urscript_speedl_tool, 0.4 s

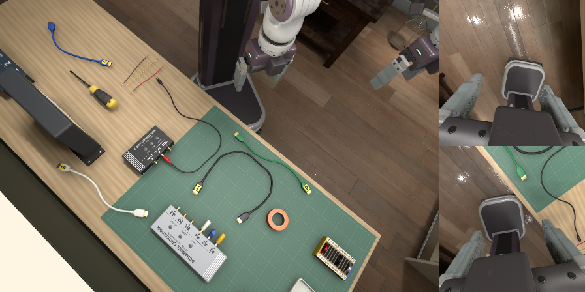R 144 473 339, 0 100 1, -94 0 -33, 94. L 485 436 343, 0 100 1, -94 0 -33, 94. Base. Camera 659, 10 94 32, 99 -10 0

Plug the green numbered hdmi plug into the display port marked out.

speedl(in_tool([-0.010, 0.002, -0.003, 0.00, 0.01, 0.00]), a=5) # right
rq_move(0) # right
speedl(in_tool([-0.010, 0.002, -0.005, 0.00, 0.01, 0.00]), a=5) # left
rq_move(0) # left
set_base([0.054, 0.028, 0.000])
